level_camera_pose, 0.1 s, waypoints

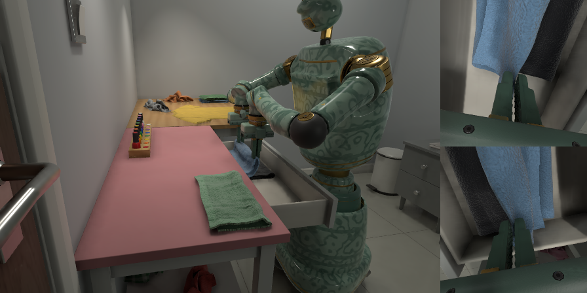R 97 347 1127, 1 100 0, -98 1 -21, 5. L 139 347 940, 1 100 0, 97 0 22, 5. Base. Camera 1132, 1 32 95, 100 -2 0
R524587532501600500402501479005 L535587485501600500597500522005 B500500500

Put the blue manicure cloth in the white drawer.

R520582531501600499402501480007 L531582484501600499598499522006
